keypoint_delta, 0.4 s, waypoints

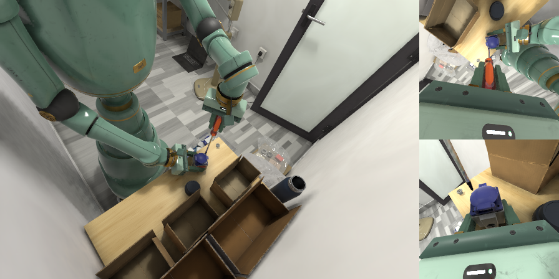R 99 693 347, 90 41 14, 15 1 -99, 51. L 114 463 364, -1 100 0, -96 -1 29, 23. Base. Camera 1461, 16 82 55, 98 -20 0

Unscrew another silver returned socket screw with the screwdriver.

R500500500501500490498500510 L496500502537500507467500493
